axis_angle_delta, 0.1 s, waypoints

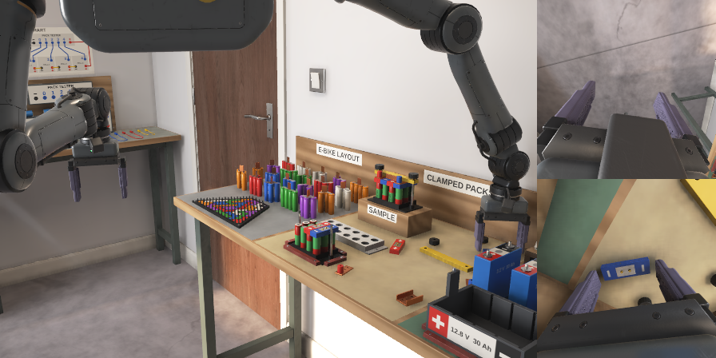R 114 -752 24, 0 0 -100, 35 94 0, 85. L 261 187 184, 0 0 -100, 0 -100 0, 94. Base. Camera -907 2 523, 95 -17 -27, -18 -98 -2

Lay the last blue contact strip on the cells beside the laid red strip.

right position: 0.0 -0.1 -0.9; rotation: -0.98 -0.20 0.07 0.2; gripper: 6.2
left position: 0.0 0.0 0.0
